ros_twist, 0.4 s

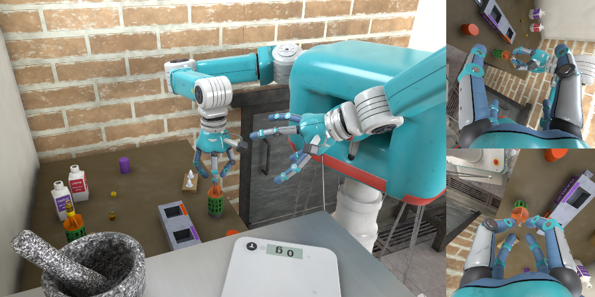R 393 -197 129, 0 -1 -100, 80 -59 0, 27, tips 0 -20 123, 20 0 123, 0 20 123, -20 0 123. L 350 -38 251, 33 -77 -54, 80 -7 59, 126, tips 0 73 123, 73 0 123, 0 -73 123, -73 0 123. Base. Camera 850 390 587, -57 -68 -46, -77 64 0

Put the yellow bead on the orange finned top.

right_twist: {linear: {x: 0.064, y: -0.095, z: 0.060}, angular: {x: 0.00, y: -0.01, z: 0.56}}
right_gripper: {position: 0.028}
right_thumb: {thumb_x: 0.000, thumb_y: 0.000, thumb_z: 0.000}
right_index: {index_x: 0.000, index_y: 0.000, index_z: 0.000}
right_middle: {middle_x: 0.000, middle_y: 0.000, middle_z: 0.000}
right_ring: {ring_x: 0.000, ring_y: 0.000, ring_z: 0.000}
left_twist: {linear: {x: 0.000, y: 0.000, z: 0.000}, angular: {x: 0.00, y: 0.00, z: 0.00}}
left_gripper: {position: 0.126}
left_thumb: {thumb_x: 0.000, thumb_y: 0.000, thumb_z: 0.000}
left_index: {index_x: 0.000, index_y: 0.000, index_z: 0.000}
left_middle: {middle_x: 0.000, middle_y: 0.000, middle_z: 0.000}
left_ring: {ring_x: 0.000, ring_y: 0.000, ring_z: 0.000}
cmd_vel: {linear: {x: 0.000, y: 0.000}, angular: {z: 0.000}}
